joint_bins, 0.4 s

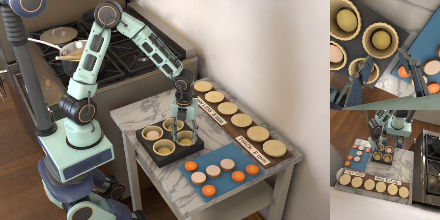R joints -14 27 -49 122 29 44 86, 381 -185 882, -1 0 -100, 65 -76 0, 66. Torso joints 307. Base. Camera -293 -1140 1941, 41 67 -62, 83 -55 -4

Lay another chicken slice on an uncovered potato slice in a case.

177 164 142 69 140 156 105 122 128 128 128 128
